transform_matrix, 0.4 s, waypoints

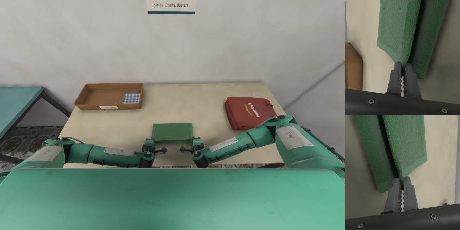R 445 -142 842, 80 1 -60, 60 2 80, 4. L 436 137 842, 79 2 -61, -61 -1 -79, 4. Base. Head 0 55. Camera 127 0 1583, 57 0 -82, 0 -100 0
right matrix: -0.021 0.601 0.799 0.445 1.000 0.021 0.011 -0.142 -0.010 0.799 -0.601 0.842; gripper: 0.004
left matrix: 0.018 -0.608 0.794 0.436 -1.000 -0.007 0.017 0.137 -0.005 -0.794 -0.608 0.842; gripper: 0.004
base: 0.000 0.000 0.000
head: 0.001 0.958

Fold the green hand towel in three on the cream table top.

right matrix: -0.021 0.594 0.804 0.441 1.000 0.021 0.011 -0.142 -0.010 0.804 -0.594 0.842
left matrix: 0.019 -0.603 0.798 0.433 -1.000 0.000 0.023 0.137 -0.013 -0.798 -0.603 0.841
